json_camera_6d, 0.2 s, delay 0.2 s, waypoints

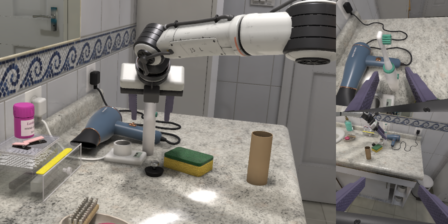R 678 -169 1098, -85 50 19, 8 -22 97, 128. L -40 5 1097, -6 50 86, 100 5 3, 64. Camera 389, 6 -96 -26
{"right": {"position": [0.678, -0.169, 1.098], "rotation": [-0.527, -0.837, -0.149, 0.081, -0.224, 0.971], "gripper": 0.128}, "left": {"position": [-0.040, 0.005, 1.097], "rotation": [0.026, -0.863, 0.505, 0.998, 0.051, 0.035], "gripper": 0.064}}

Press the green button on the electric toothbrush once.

{"right": {"position": [0.678, -0.169, 1.098], "rotation": [-0.527, -0.837, -0.149, 0.081, -0.224, 0.971], "gripper": 0.128}, "left": {"position": [-0.041, 0.006, 1.101], "rotation": [0.033, -0.865, 0.500, 0.998, 0.058, 0.035], "gripper": 0.037}}
